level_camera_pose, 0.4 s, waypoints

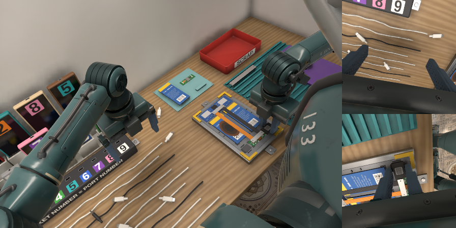R 173 625 450, 0 100 0, 64 0 -76, 24. L -174 526 369, 0 100 0, 77 0 64, 110. Base. Camera 655, -12 76 64, 99 16 0
R543656363500600500564500424024 L456632342500600500577500564110 B500500500

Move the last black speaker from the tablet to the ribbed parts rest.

R543657363499600500564500423000
